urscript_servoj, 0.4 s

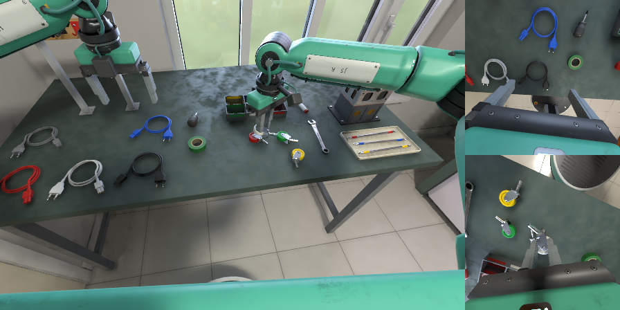R joints 97 33 -94 100 -84 89 30, 578 -115 112, -1 0 -100, -61 79 1, 20. L joints 106 47 -88 102 -77 101 -123, 567 233 226, 0 0 -100, 0 -100 0, 110. Torso joints 525. Camera 133 -3 512, 64 -3 -77, -4 -100 0
servoj([1.7014, 0.5706, -1.6454, 1.7524, -1.4574, 1.5511, 0.5234]) # right
rq_move(209) # right
servoj([1.8438, 0.8129, -1.5354, 1.7849, -1.3370, 1.7565, -2.1452]) # left
rq_move(0) # left
set_torso([0.525])

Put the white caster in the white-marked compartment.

servoj([1.6698, 0.4706, -1.6301, 1.4615, -1.4855, 1.5684, -0.0955]) # right
rq_move(221) # right
servoj([1.8440, 0.8141, -1.5351, 1.7865, -1.3365, 1.7566, -2.1444]) # left
